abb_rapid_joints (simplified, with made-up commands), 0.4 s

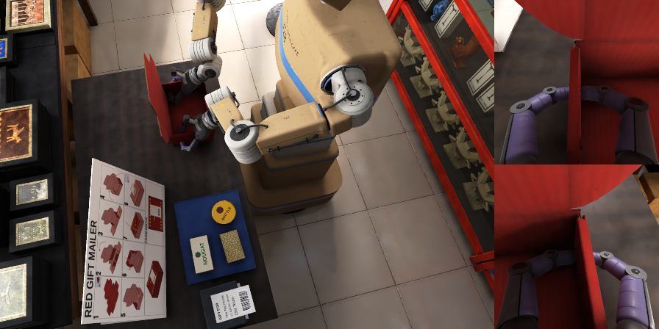R joints 69 9 -97 85 -67 -70 -104, 504 -129 14, 72 -14 -68, -18 -98 2, 5, tips 0 -8 129, 0 13 130. L joints 75 5 -106 88 -64 -64 -102, 495 90 24, 73 3 -68, 2 -100 -2, 4, tips 0 11 129, 0 -9 130. Torso joints 405. Base. Camera 441 700 1191, -13 -38 -92, -97 23 4
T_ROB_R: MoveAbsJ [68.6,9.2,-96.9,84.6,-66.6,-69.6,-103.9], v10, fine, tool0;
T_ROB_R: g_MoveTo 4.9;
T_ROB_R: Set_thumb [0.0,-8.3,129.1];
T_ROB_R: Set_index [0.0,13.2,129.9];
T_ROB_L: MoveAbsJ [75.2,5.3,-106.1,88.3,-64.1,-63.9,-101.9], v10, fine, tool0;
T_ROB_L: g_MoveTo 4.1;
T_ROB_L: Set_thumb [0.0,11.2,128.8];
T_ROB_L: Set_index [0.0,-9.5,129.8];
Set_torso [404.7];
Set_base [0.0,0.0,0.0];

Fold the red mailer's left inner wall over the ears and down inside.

T_ROB_R: MoveAbsJ [68.6,9.2,-97.4,84.5,-65.7,-69.2,-104.2], v10, fine, tool0;
T_ROB_R: g_MoveTo 0.0;
T_ROB_R: Set_thumb [0.0,1.8,121.1];
T_ROB_R: Set_index [0.0,-6.6,117.0];
T_ROB_L: MoveAbsJ [74.8,4.7,-108.8,87.6,-60.2,-65.6,-102.8], v30, fine, tool0;
T_ROB_L: g_MoveTo 0.0;
T_ROB_L: Set_thumb [0.0,7.2,126.8];
T_ROB_L: Set_index [0.0,1.5,122.8];
